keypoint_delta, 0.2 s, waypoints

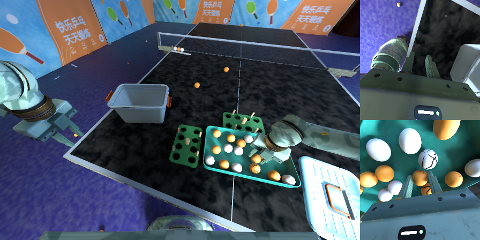R 334 506 211, 0 100 0, 75 0 -66, 39. L -348 340 208, 0 100 0, 22 0 97, 30. Base. Head 0 50. Camera 1299, 0 77 64, 100 0 0

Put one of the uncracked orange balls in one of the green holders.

R500470499503500499497500505 L499499499501501500501501500 B500500501
